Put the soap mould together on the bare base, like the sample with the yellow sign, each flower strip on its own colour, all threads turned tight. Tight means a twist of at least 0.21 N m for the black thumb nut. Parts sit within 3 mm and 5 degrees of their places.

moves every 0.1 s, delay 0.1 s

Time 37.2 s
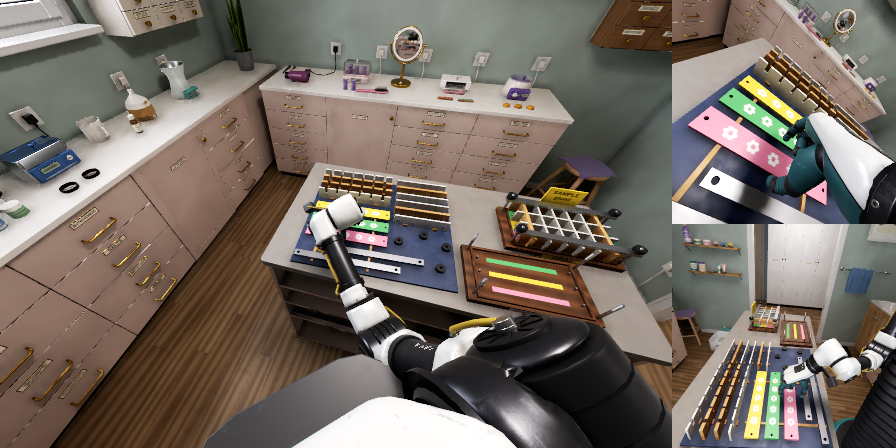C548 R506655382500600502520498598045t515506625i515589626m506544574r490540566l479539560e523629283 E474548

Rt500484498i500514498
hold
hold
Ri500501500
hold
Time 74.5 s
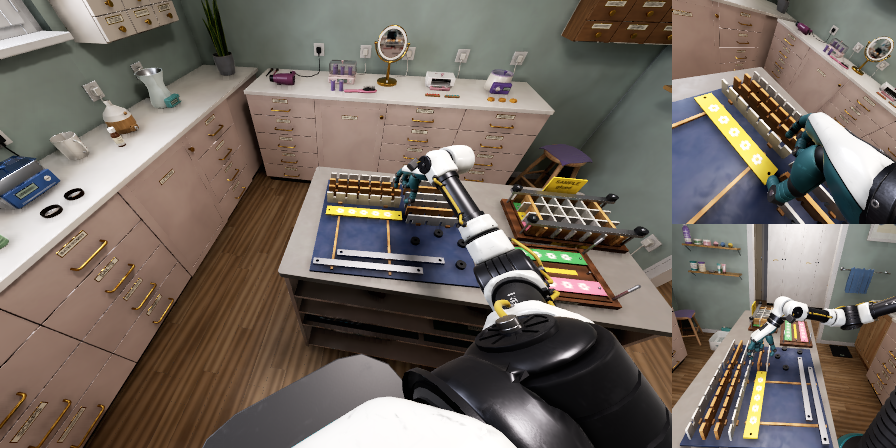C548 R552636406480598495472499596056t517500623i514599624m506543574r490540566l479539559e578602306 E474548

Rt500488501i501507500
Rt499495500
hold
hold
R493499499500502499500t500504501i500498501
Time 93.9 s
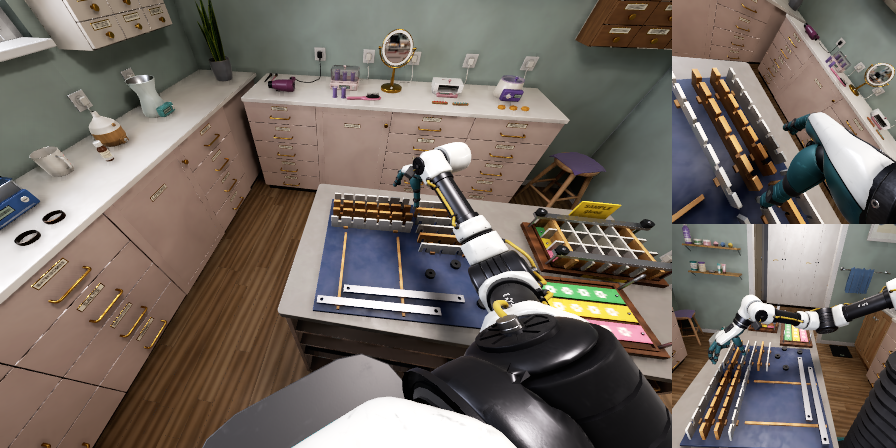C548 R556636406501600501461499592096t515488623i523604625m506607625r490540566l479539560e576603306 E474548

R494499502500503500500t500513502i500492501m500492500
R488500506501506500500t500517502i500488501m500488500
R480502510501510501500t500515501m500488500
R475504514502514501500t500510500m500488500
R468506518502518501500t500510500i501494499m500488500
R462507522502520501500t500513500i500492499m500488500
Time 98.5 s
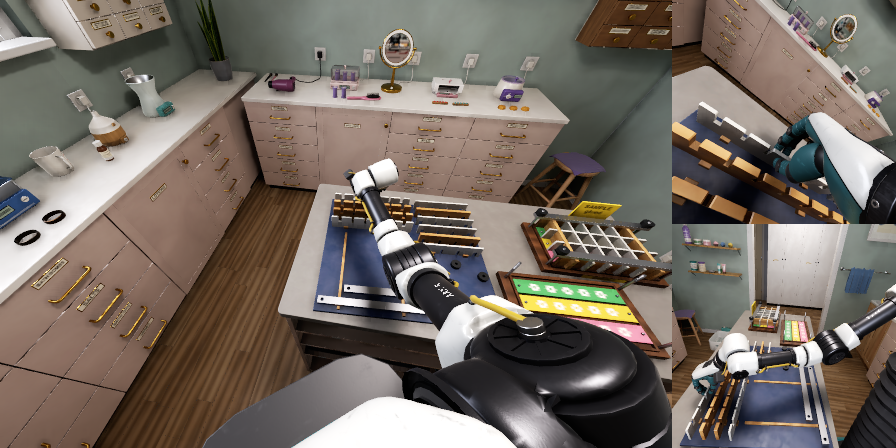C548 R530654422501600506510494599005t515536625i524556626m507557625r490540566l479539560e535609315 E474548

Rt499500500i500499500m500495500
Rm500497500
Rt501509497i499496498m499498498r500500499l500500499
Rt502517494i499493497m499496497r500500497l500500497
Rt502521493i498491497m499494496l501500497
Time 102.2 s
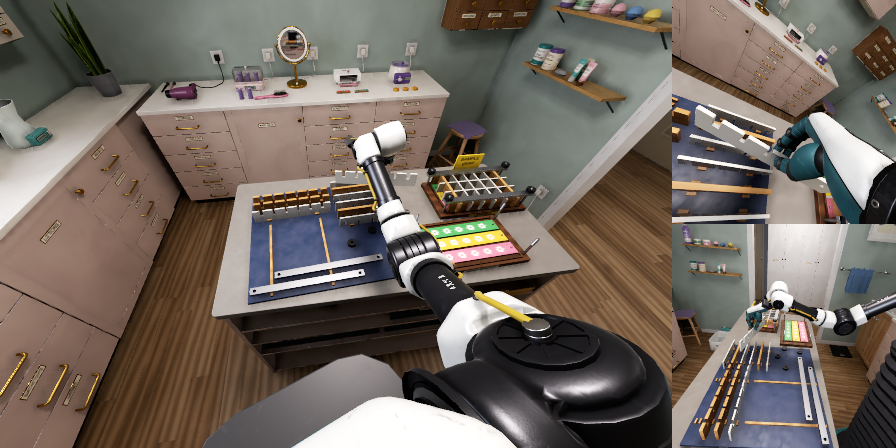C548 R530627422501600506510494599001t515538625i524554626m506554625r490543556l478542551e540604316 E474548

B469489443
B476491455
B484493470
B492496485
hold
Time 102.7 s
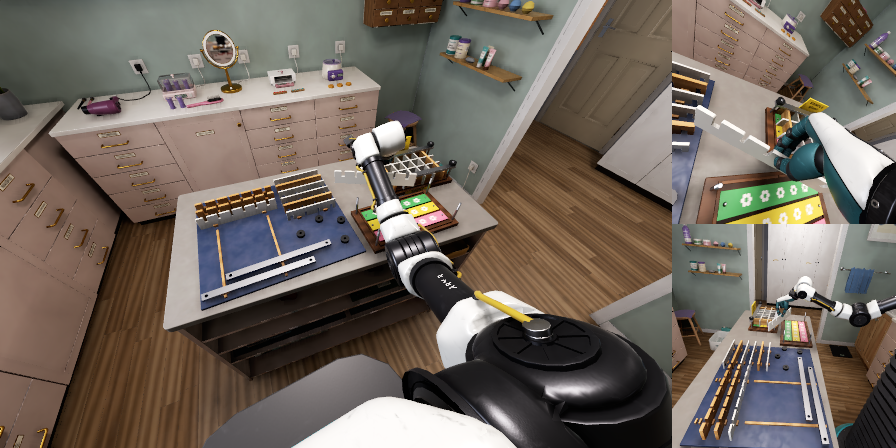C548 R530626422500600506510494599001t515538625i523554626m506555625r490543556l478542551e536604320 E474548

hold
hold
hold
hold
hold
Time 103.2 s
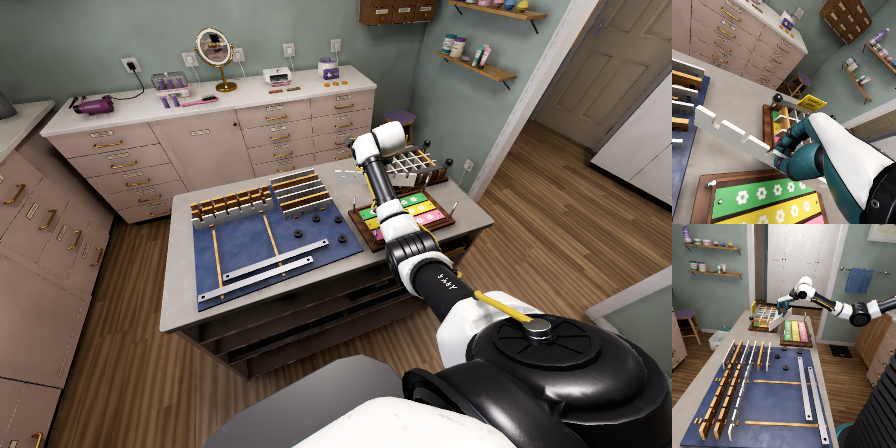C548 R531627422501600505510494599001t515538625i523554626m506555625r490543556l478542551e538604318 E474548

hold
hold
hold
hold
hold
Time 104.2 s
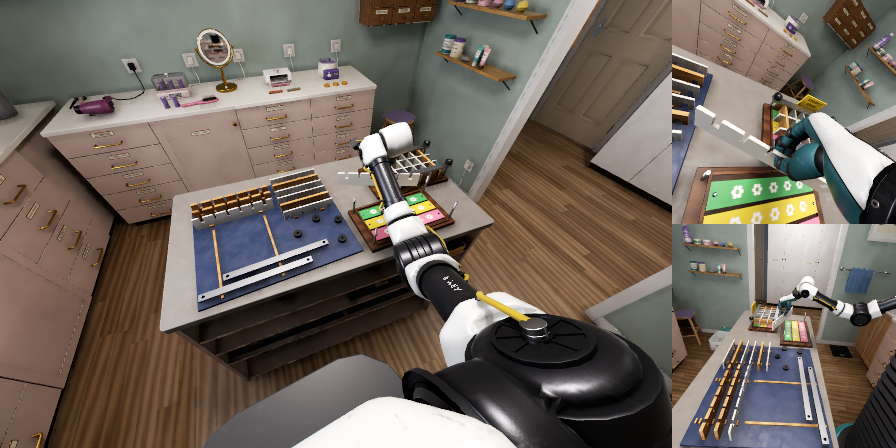C548 R535627420500600506501494600001t515538625i523554626m506555625r490543556l478542551e546606317 E474548

R534498482500480500500
R536501480500478500500
R535506481502478500500
R525517485507483500500
R514528490511489500500
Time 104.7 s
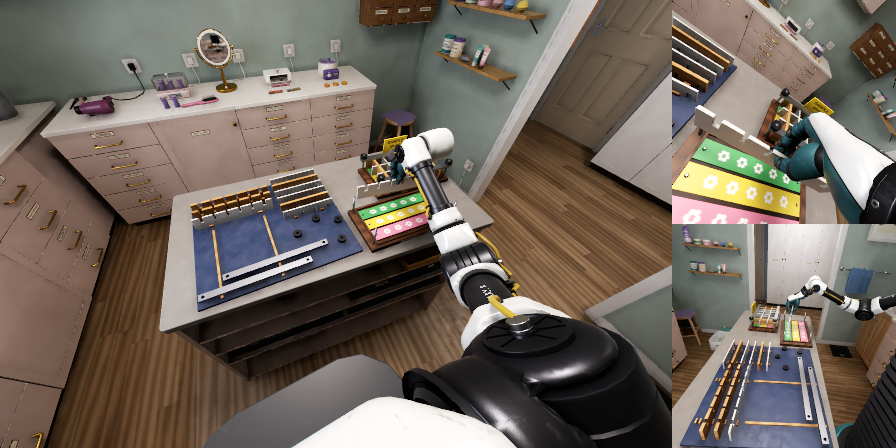C548 R551629413499600507468493595001t515538625i523554626m506555625r490543556l478542551e571604309 E474548

R504533494512495500500
R500530496512497500500
R499524497510498500500
R500518497507499500500
R500509498504500500500
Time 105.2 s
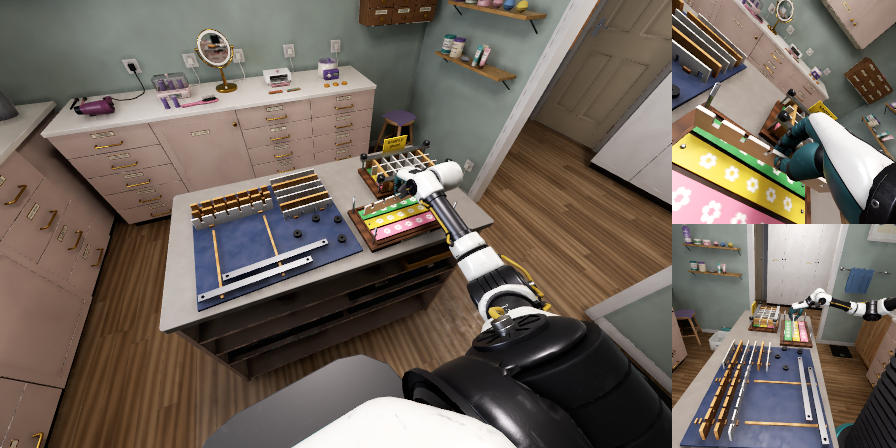C548 R553643411498597525460477589001t515538625i523554626m506555625r490543556l478542551e576610299 E474548

hold
hold
hold
hold
R500500499
R501502500
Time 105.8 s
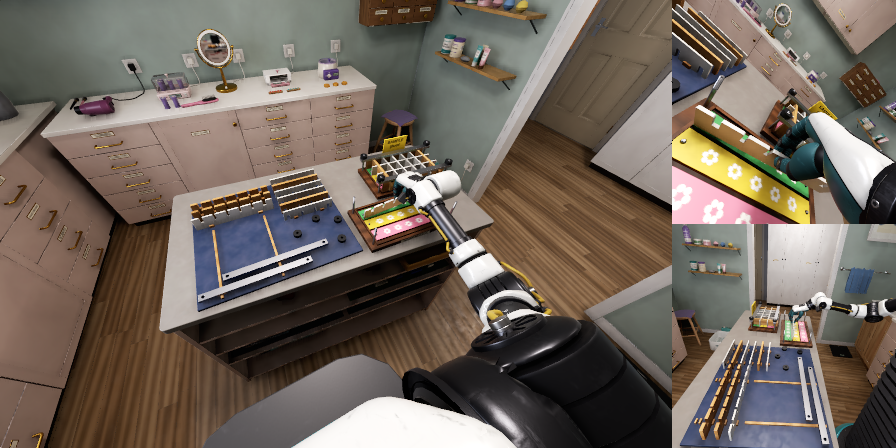C548 R553645411498596527461475588001t515538625i523554626m506555625r490543556l478542551e576610298 E474548

R501503500
R500502499
R500501497
R500500496
R501499495
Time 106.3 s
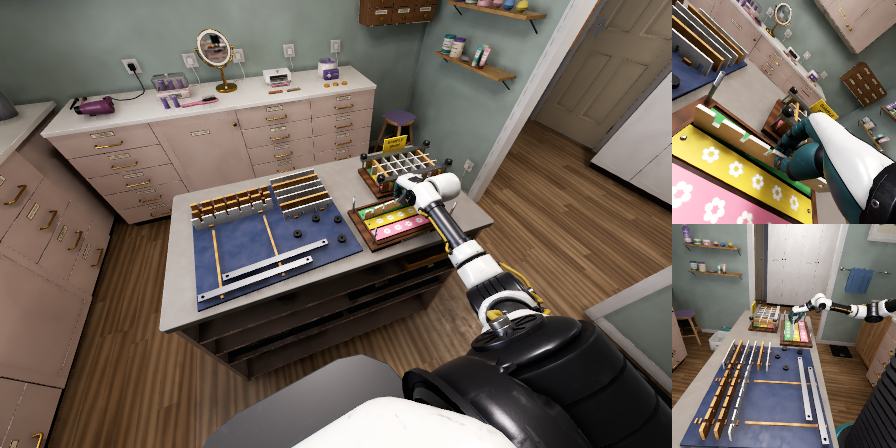C548 R553647411498596527461475588001t515538625i523554626m506555625r490543556l478542551e576611298 E474548

R501499495
R501499495
R500499497
R499500501495500498500
R497500505490501496500
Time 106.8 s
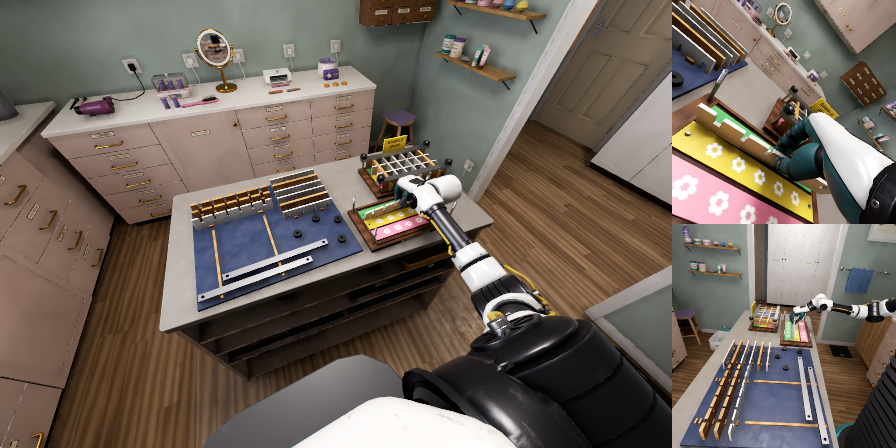C548 R554648410498597525461476589001t515538625i523554626m506554625r490543556l478542551e577611298 E474548

R495500506488502495500
R494501505488502496500
R495502503491502498500
R497501502493502500500
R499501500496502501500
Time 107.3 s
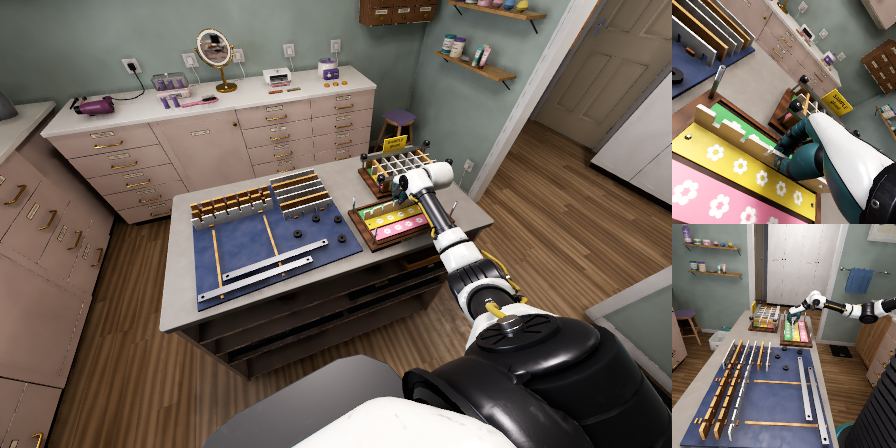C548 R553649412504600508463494593001t515538625i523554626m506555625r490543556l478542551e567609306 E474548

R500501499498501502500
R500502499499500503500
R500501499499500503500
R501502499499500503500
R501501499499500502500
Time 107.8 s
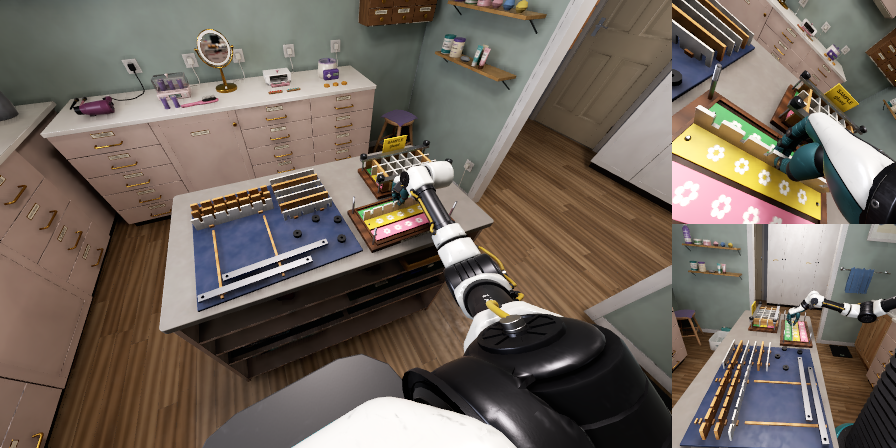C548 R553651412499600505464495593001t515538625i523554626m506555625r490543556l478542551e566608308 E474548

R500500499
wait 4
R499498499t502509497i499495498m500496498
R499497499t499500500i500499500m500499500
Rt500498500i500502500m500502500
Rt500496500i500504500m500504500
Rt500492499i500513500m500510499r500499502l500499502
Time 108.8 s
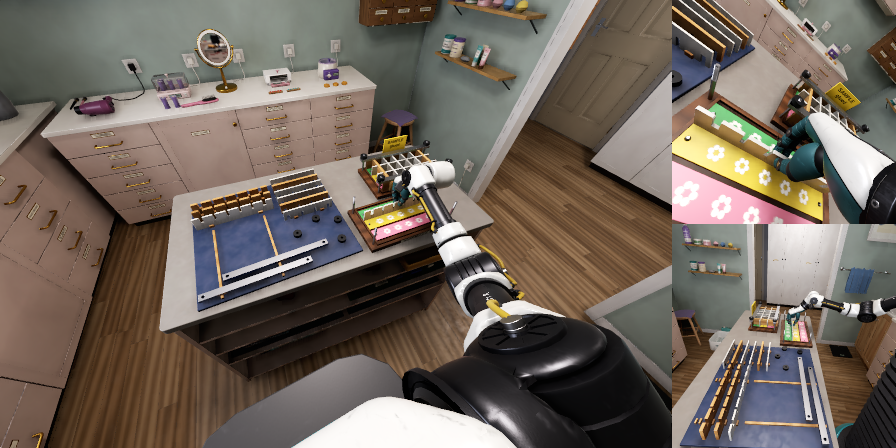C548 R553651412498600505464495593005t514536625i523555626m507556626r490543556l478542551e566608308 E474548

R500496498i500509500m500508500r500497503l500498504
R500488498t501496500i500505500m500505500r500499505l500499503
R500479498r500499503l501498503
R500471499r500501504l501498503
R500468499t500501500r500500504l501499503
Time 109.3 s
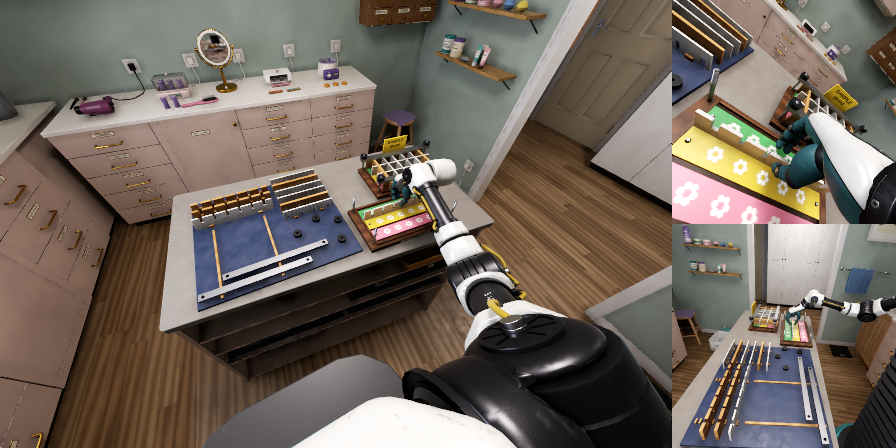C548 R553646412498600505464495593020t515529625i523564626m507564625r490541561l478539556e568607308 E474548

R499469499
R499473498r500500502l500500501
R499483498r500500502l500500501
hold
Rr500499501l500501501
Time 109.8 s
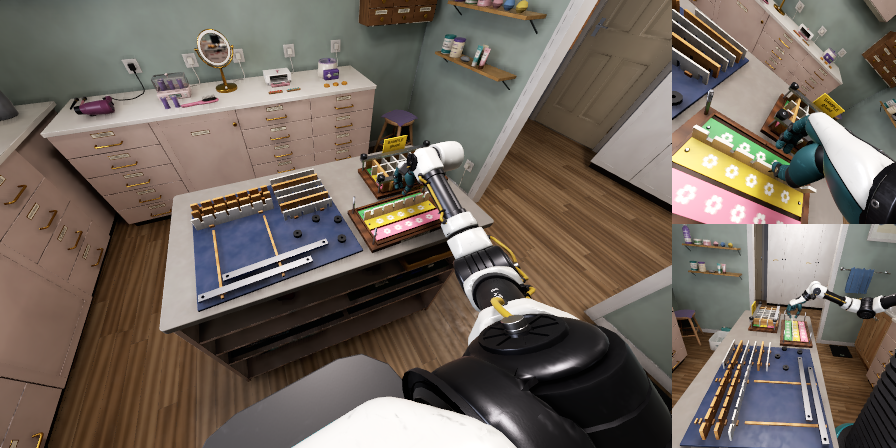C548 R553635412498600505464495593020t515530624i523564626m507564625r490541565l478538559e570604310 E474548

hold
hold
B501501503
Rl501500500 B503503513
R499498499 B506506528
B509509543
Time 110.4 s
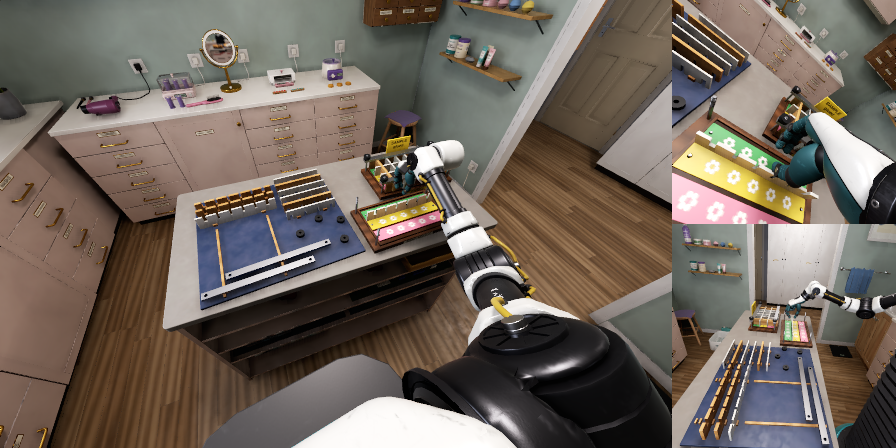C548 R553635413498600505464495593020t515530624i523564626m507564625r490540566l479539559e569604310 E474548

B512513556
B514515566
B515517573
B516518577
B516518578
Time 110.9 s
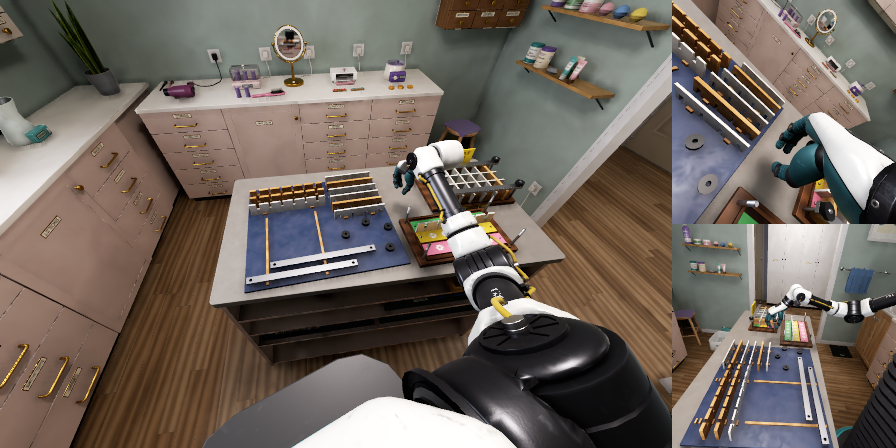C548 R553636412498600505464495593020t515530624i523564626m507564625r490540566l479539559e570604309 E474548

B515517575
B514516568
B512513558
B510510546
B506507532
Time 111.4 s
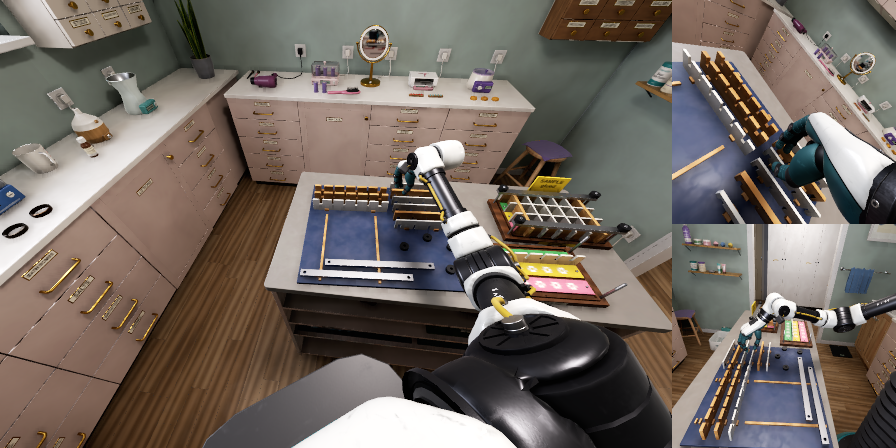C548 R554636412499600504464495593020t515530624i523564626m507564625r490540566l479539559e571604309 E474548

B503504516
hold
hold
hold
hold
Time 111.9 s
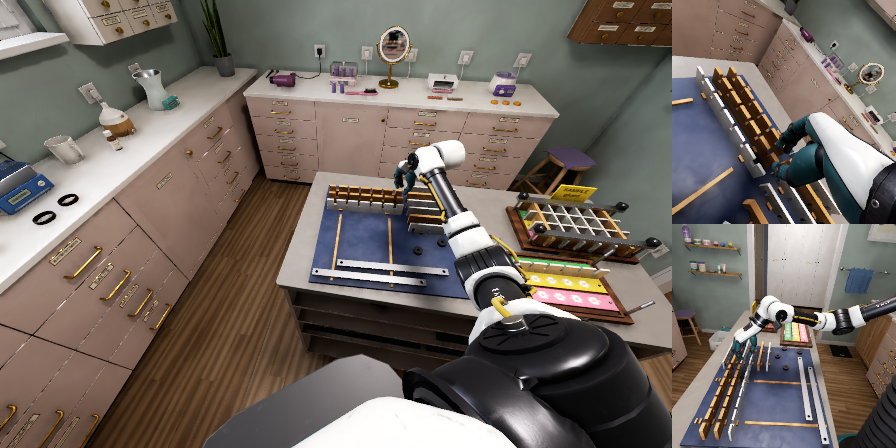C548 R553636412498600505464495593020t515530624i523564626m507564625r490540566l479539559e570604310 E474548

hold
hold
hold
hold
R494499498500503500500t500503500i500497500m500498500
R486501499500506500500t500505499i500497499
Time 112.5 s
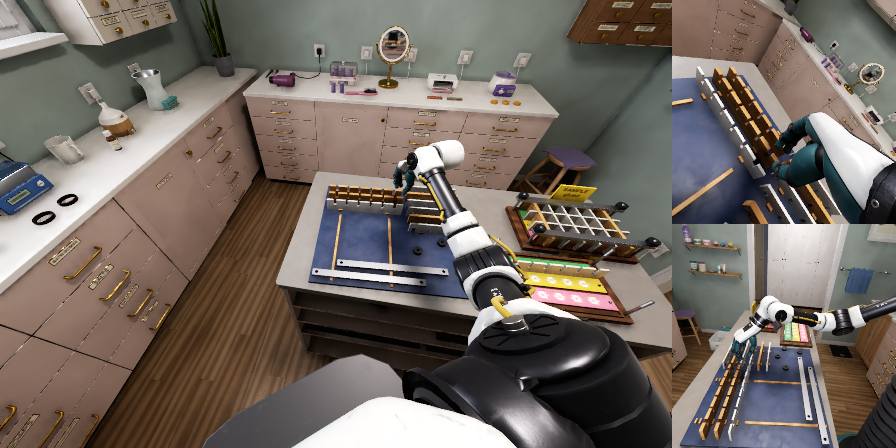C548 R553636412498600505464495593019t515530624i523564626m507564625r490540566l479539559e570604310 E474548

R476503499500510500500t501514496i499493498m499494498r500500498l500500498
R470504500501513500500t500505499i500497499m500498499r500500499l500499500
R462506500501516500500t500496501i501501501m500500501r500500501l500500501
R456507500501519500500i501503501
R454507500500520500500m500501501
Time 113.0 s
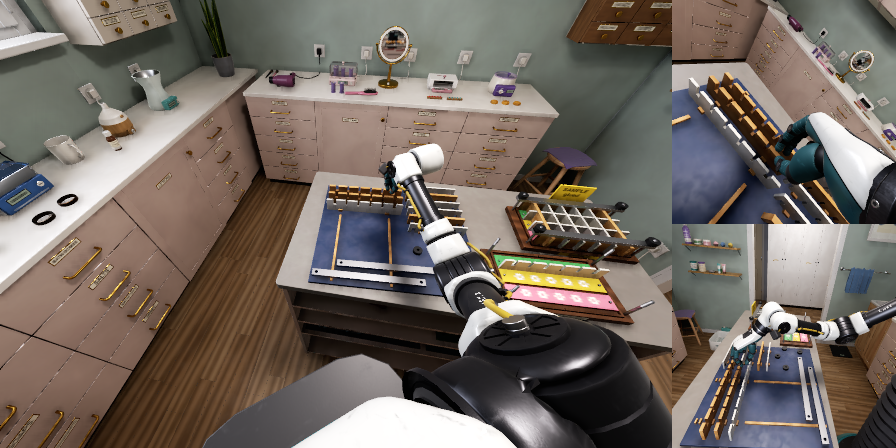C548 R540638413499600505483495598010t515535624i524560625m506561625r490540566l479539559e554612309 E474548

R457508500500519499500
R464508500500515499500
R472510500500511499500
R484513499501507500500
R493515499501504500500
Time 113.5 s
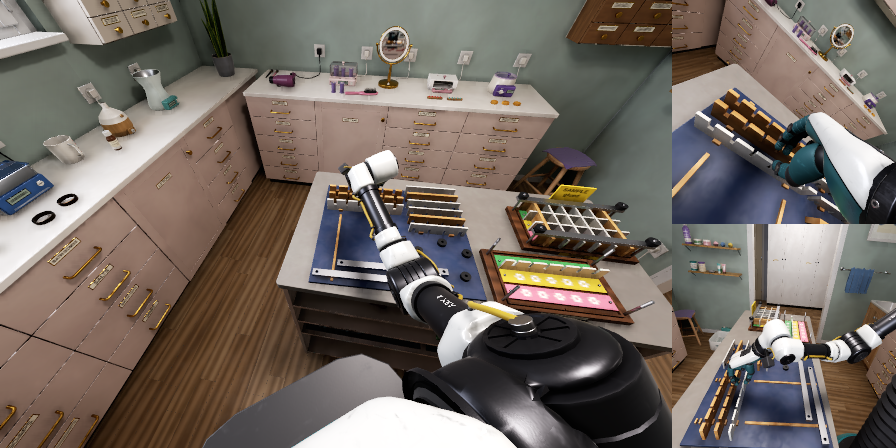C548 R524643413501600505508495600014t515532624i524561625m506562625r490540566l479539560e535614309 E474548

R499511498
hold
hold
hold
hold
R500503499499499500500
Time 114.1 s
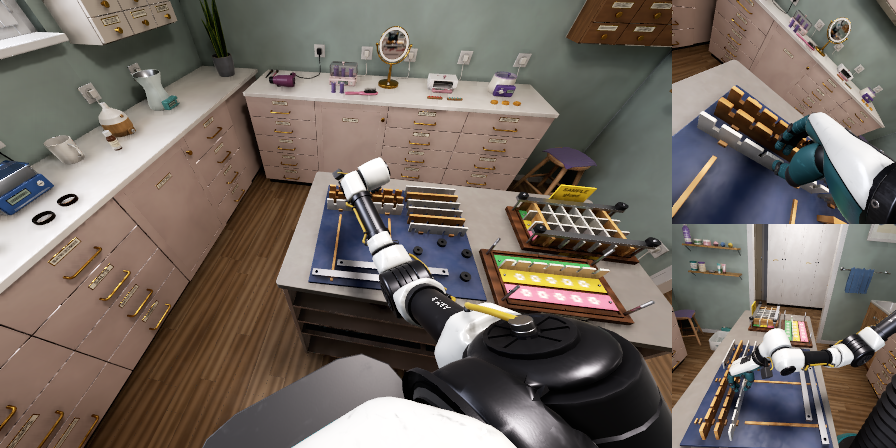C548 R523647413501600506511494599014t515532624i524561625m506562625r490540566l479539560e534615308 E474548

R500509499
R500511499
R500510499501501500500
R500508498
R500508498
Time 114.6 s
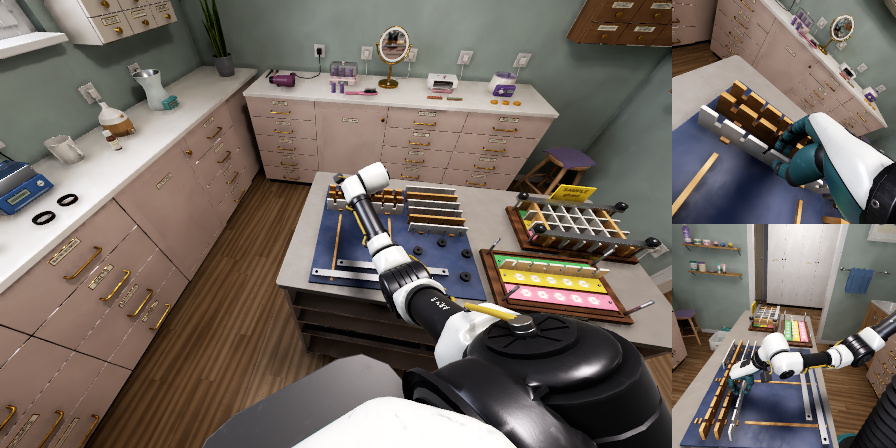C548 R523652413501600505511495599014t515532624i524561625m506562625r490540566l479539560e534616308 E474548

R499504498
hold
hold
R500498499t500505500i500495500m500495500
hold
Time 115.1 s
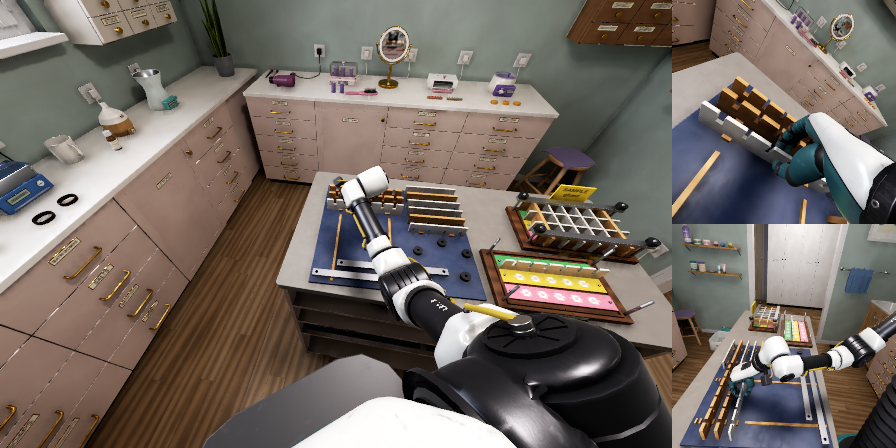C548 R523654413501600505511494599013t515533624i524560625m506561626r490540566l479539560e534616307 E474548

Rt500505500i500495500m500494500
Rt500504500i500495500m500494500
Rt500504500i500495500m500494500
Rt500501500i500497500m500498499
Rt501508497i499498498m500497497r500500499l500500499
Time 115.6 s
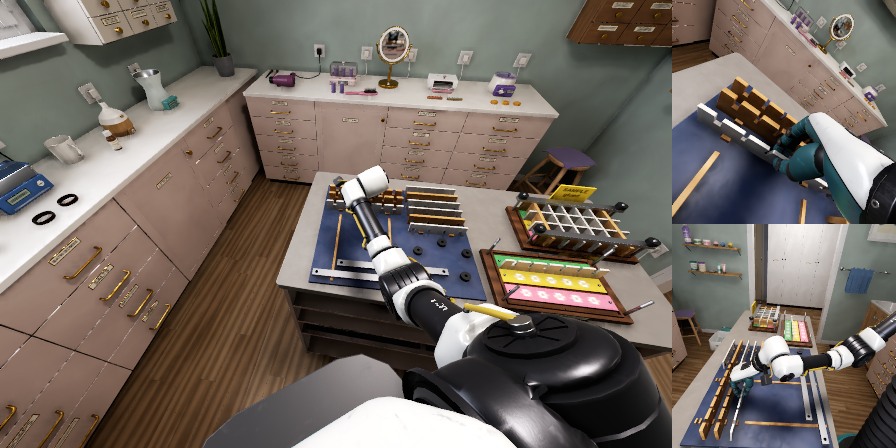C548 R523654413501600506511494599003t515536625i524554626m507554626r490540566l479539560e534616307 E474548

Rt501515494i498495497m499494496r500500497l500500497
Rt502519493i498493497m499492496l501500497
Rt502517494r500500497
Ri498492497r500500497l501501497
Rm499491496r500500497
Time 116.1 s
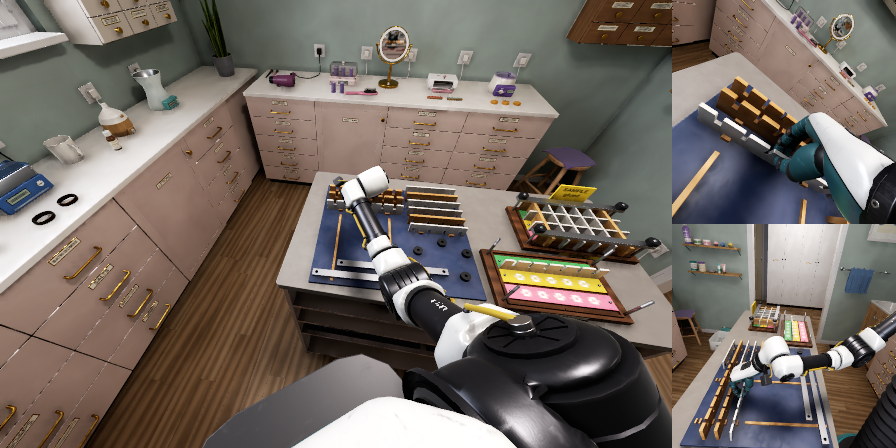C548 R523654413501600506511494599001t515538624i524555625m506555625r490540562l479539556e534616307 E474548

Rr500500497l500500498
Rr500500497l500500498
R499495499
R499490498t502516494r500501497l500501498
R499483499
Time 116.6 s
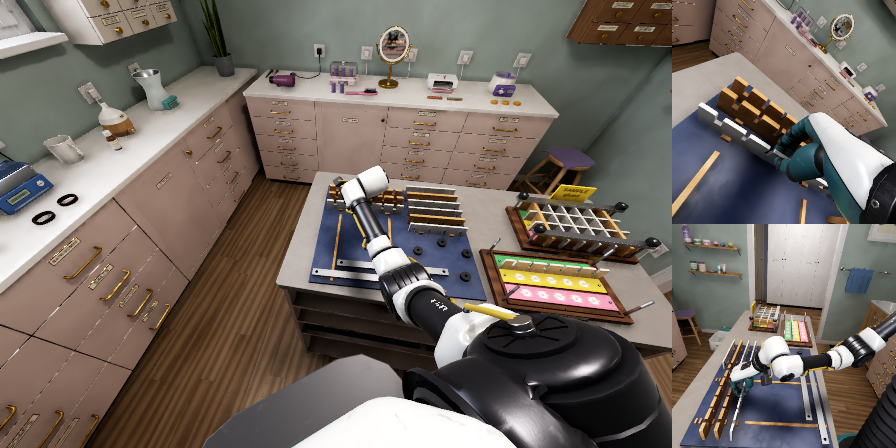C548 R523653413501600506511494599001t515538624i523554625m506554626r490540558l479540553e534616307 E474548

R500478498
R500470499r499501499l500501499
R500462499
R499456499
R499455499r500502499
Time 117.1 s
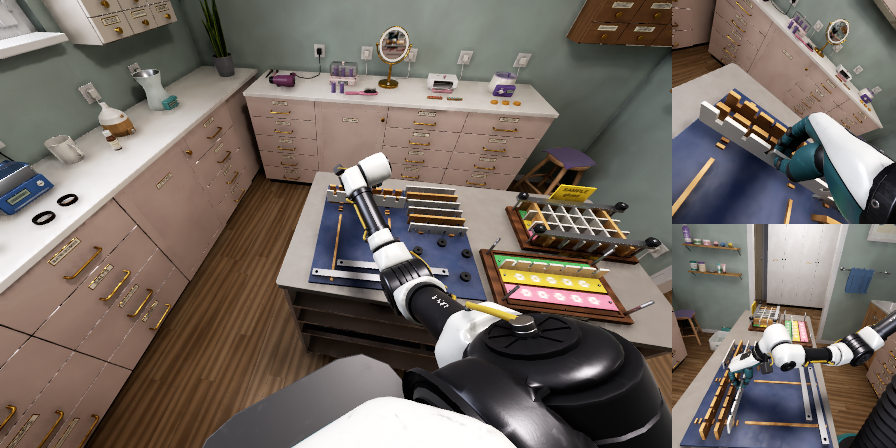C548 R523639413501600506511494599001t515538624i523554625m506554626r490542556l478542551e535614310 E474548

R499462498
R499469499
R499480498
hold
R500495499
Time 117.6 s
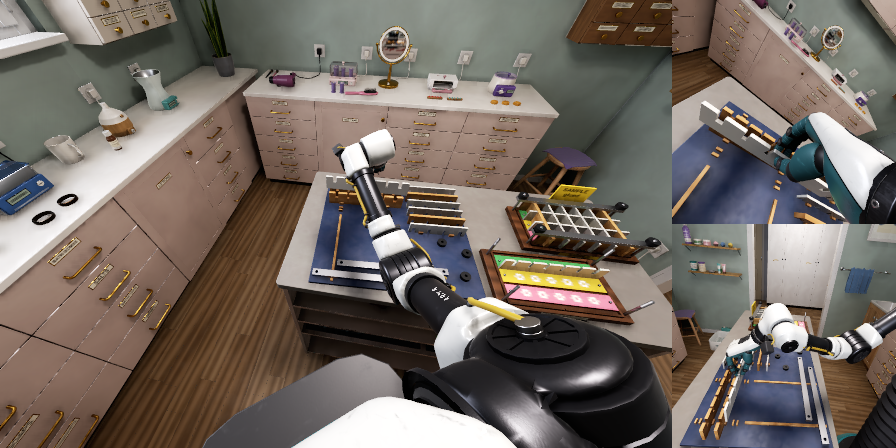C548 R523627413501600506511494599001t515538624i523554625m506554626r490543556l478542551e534611313 E474548

hold
hold
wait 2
B499499493
B497499481
B495498467
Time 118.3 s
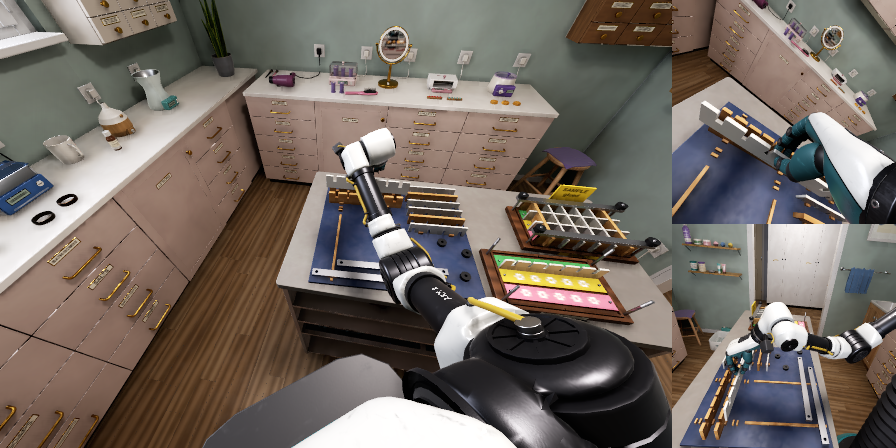C548 R523627413501600505511494599001t515538624i523554625m506554626r490543556l478542551e536610312 E474548

B494497455
B492495444
R500498498t501516494m500492496 B490495434
B489495427
B489495422
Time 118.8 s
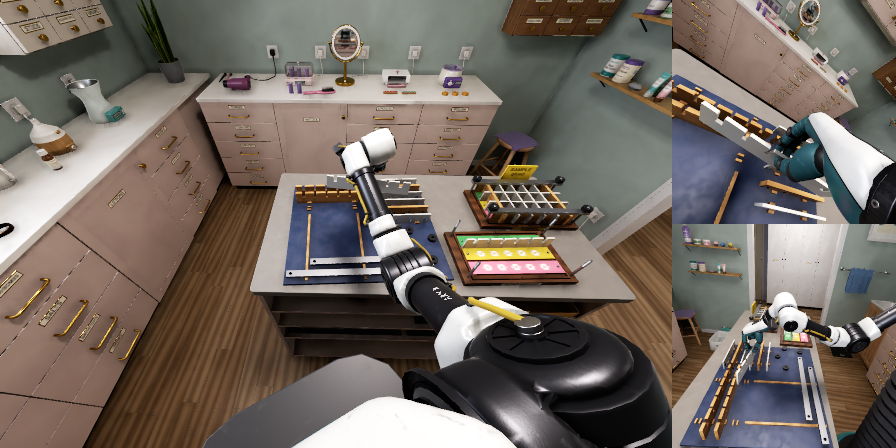C548 R523627413501600505511495599001t515538624i523554625m506554626r490543556l478542551e537611311 E474548

B488494420
B488494421
B489494423
B490495430
B491496438
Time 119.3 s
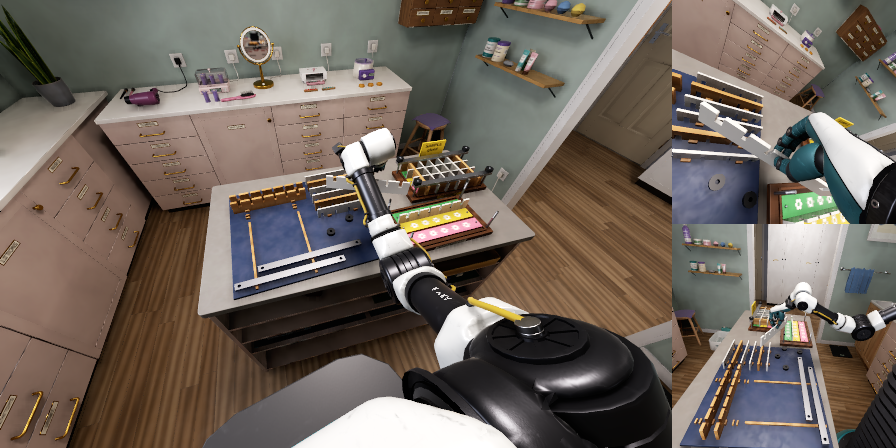C548 R523627413501600506511494599001t515538624i523554625m506554626r490543556l478542551e536611312 E474548

B492496448
B494497460
B496498474
B499499489
hold
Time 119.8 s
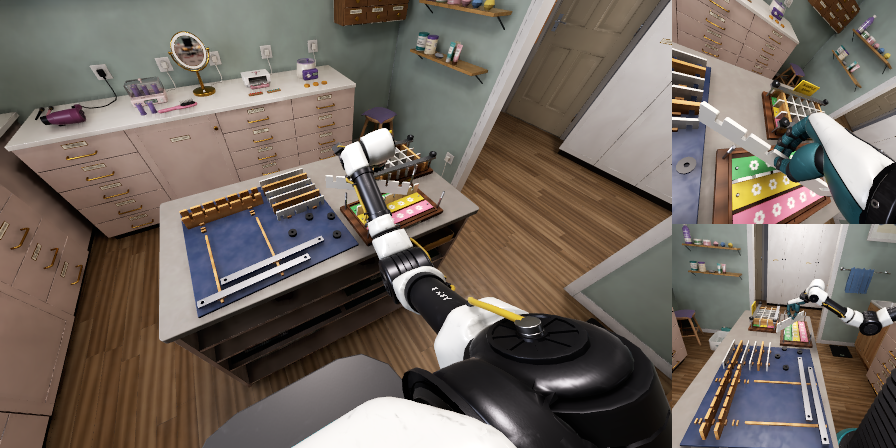C548 R522627413501600506511494599001t515538624i523554625m506554626r490543556l478542551e534610314 E474548

hold
hold
hold
hold
hold
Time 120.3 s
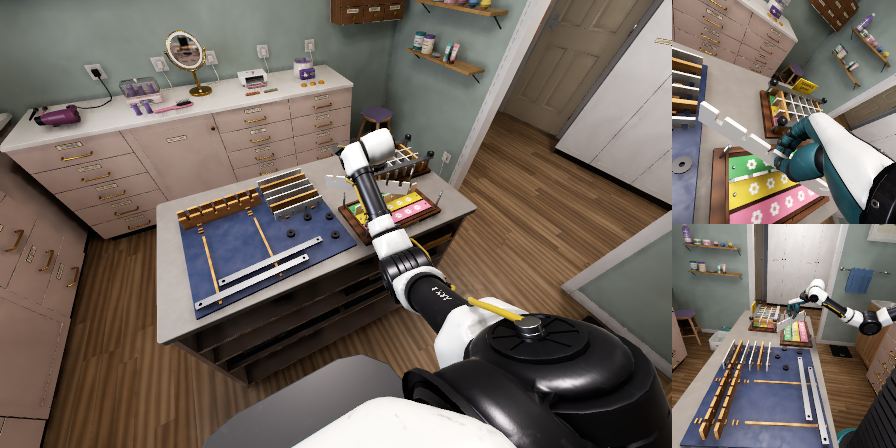C548 R523627413501600506511494599001t515538624i523554625m506554626r490543556l478542551e534611313 E474548

hold
hold
R505498498500496500500
R511498497500492500500
R521498496499487500500
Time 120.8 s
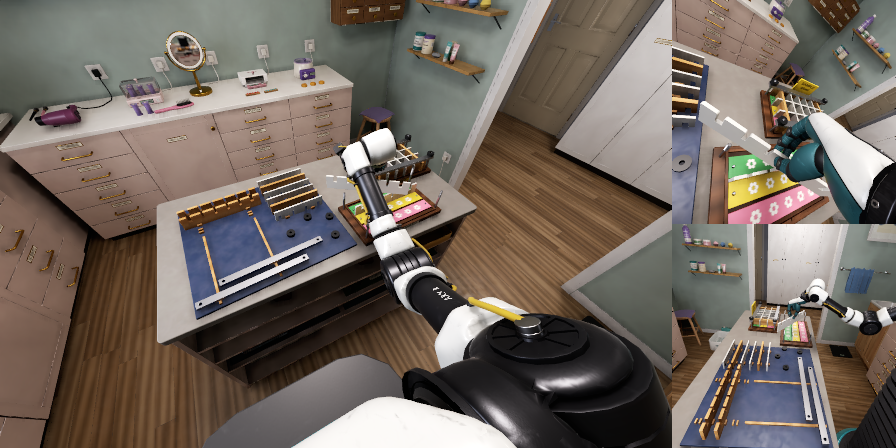C548 R525627413501600505506495600001t515538624i523554625m506554626r490543556l478542551e538611313 E474548

R526497495499483500500
R533497494499478499500
R537497493499475500500
R540498493499473500500
R540500493499473500500
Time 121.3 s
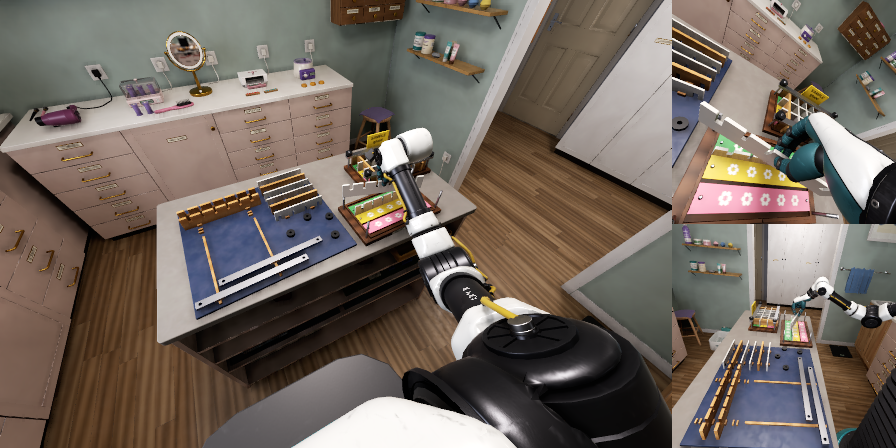C548 R540627411500600503471497596001t515538624i523554625m506554626r490543556l478542551e560607312 E474548

R532511493504477500500
R523524493509483500500
R512534494513490501500
R505534496514495501500
R501529497512497501500
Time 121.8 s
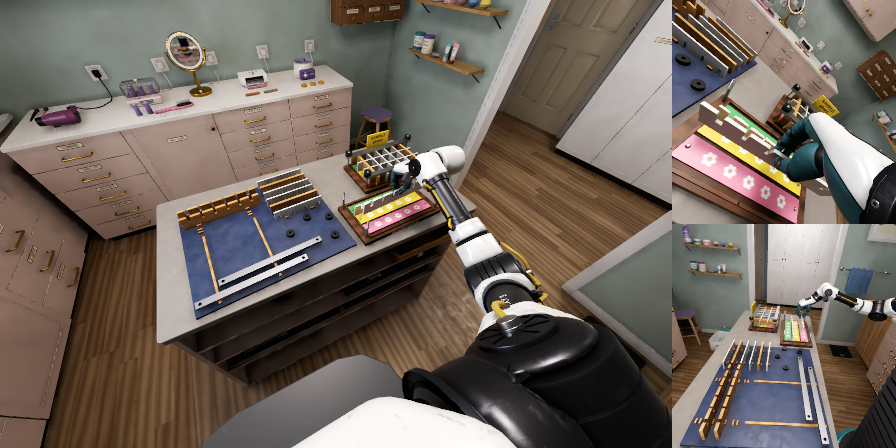C548 R550639409498599517448485584001t515538624i523554625m506554626r490543556l478542551e576606303 E474548

R499520497509499500500
R499510498505499500500
R499504498
hold
hold
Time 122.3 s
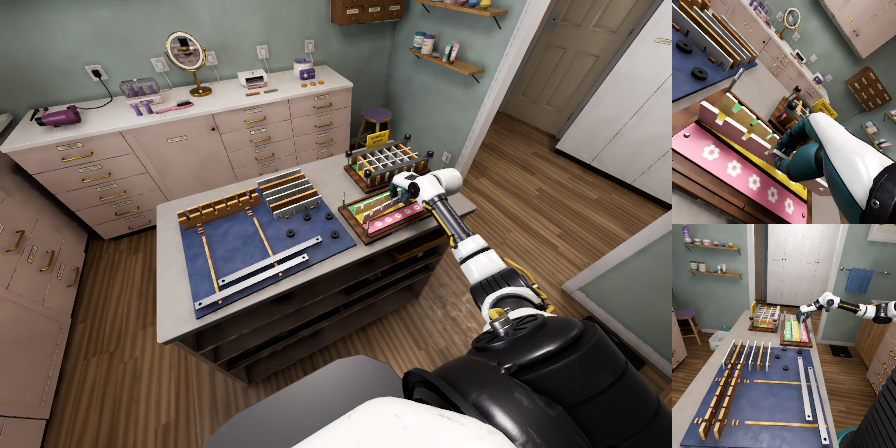C548 R550645409497597525447478582001t515538624i523554625m506554626r490543556l478542551e577609299 E474548

hold
R499501500
R499504501
R499505501
R500503500
R500500498
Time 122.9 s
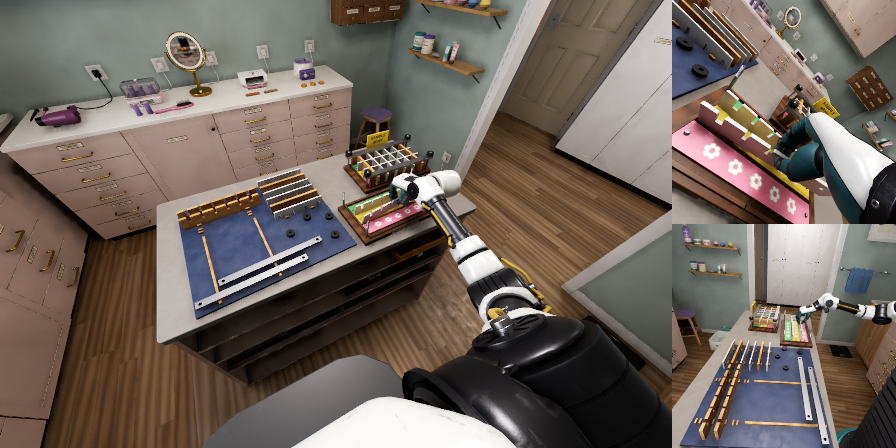C548 R550647410497597525447478582001t515538624i523554625m506554626r490543556l478542551e576609300 E474548

R501499496
R501499495
R501499495
R501500495
R501499496499501500500
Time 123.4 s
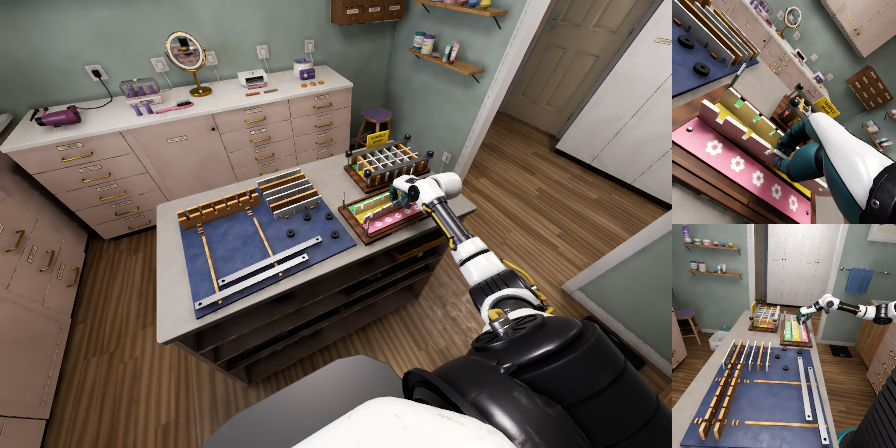C548 R551648409497597525447478582001t515538624i523554625m506554626r490543556l478542551e577609298 E474548

R499500499495502497500
R496499503491503494500
R494500505489503494500
R494501505489502495500
R496502503491502497500
